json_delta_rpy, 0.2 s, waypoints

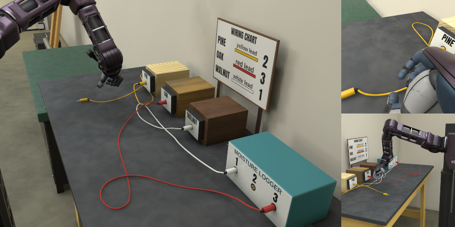R 198 -512 84, 37 38 -85, 63 -78 -7, 14, tips 14 21 90, 15 58 92, 5 37 63, -8 34 55, -18 33 50. Base. Camera -967 -229 586, 80 -39 -46, -43 -90 2

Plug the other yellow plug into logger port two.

{"arm": {"position": {"x": 28.1, "y": 24.1, "z": -10.6}, "rotation": {"roll": -1.3, "pitch": -2.5, "yaw": 26.1}, "thumb": {"thumb_x": 0.1, "thumb_y": 0.0, "thumb_z": 0.4}, "index": {"index_x": 0.0, "index_y": 0.1, "index_z": 0.1}, "middle": {"middle_x": 0.0, "middle_y": 0.0, "middle_z": 0.1}, "ring": {"ring_x": 0.0, "ring_y": 0.0, "ring_z": -0.2}, "little": {"little_x": 0.2, "little_y": 0.0, "little_z": 0.1}}, "base": {"forward": 0.1, "left": 0.4, "turn_left": 0.0}}
